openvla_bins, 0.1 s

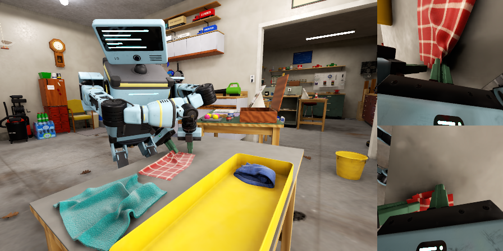R 9 126 901, 4 89 46, 99 1 -10, 0. L -67 129 884, 59 80 -14, -68 58 45, 3. Base. Camera 302, -2 -98 -18

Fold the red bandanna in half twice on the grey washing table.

128 130 129 128 128 128 3 128 128 128 128 128 128 12 128 128 128
